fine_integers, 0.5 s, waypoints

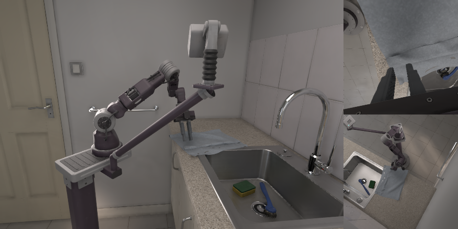R 482 -163 965, -25 -40 -88, 85 -53 0, 24. Camera -315 -684 1359, 76 60 -27, 62 -78 2
48175,-16324,96496,24791,13808,-6203,2391

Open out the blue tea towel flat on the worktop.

47946,-16105,95772,28485,7061,-4517,2391
